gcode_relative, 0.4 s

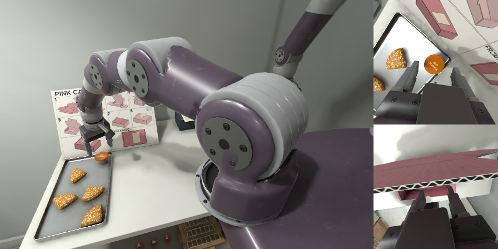R 413 -163 1068, 0 0 -100, 2 -100 0, 50. L 565 504 940, 17 11 -98, 51 -86 -1, 74. Base. Camera -102 312 1418, 82 -22 -53, -26 -97 -1

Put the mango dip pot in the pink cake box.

T1 G91 G1 X-0.4 Y0.0 Z0.2
T2 G91 G1 X-1.2 Y-0.1 Z-41.4 A-0.4 B0.3 C0.0 S67.5
